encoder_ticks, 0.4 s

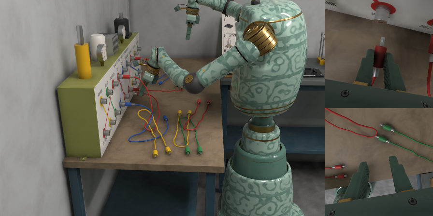R joints 94 77 -67 131 139 -124 97, 372 -324 1115, 17 1 -98, 2 -100 -1, 34. L joints 57 0 -54 75 55 -110 88, 581 -3 912, 44 0 -90, 0 -100 0, 17. Torso joints 348. Base. Camera 240 1773 1586, 12 -91 -39, -99 -12 -3
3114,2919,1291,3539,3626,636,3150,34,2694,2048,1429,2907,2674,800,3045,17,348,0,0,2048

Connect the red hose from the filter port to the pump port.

3114,2919,1291,3539,3626,637,3150,34,2694,2048,1425,2895,2666,820,3032,0,348,0,0,2048
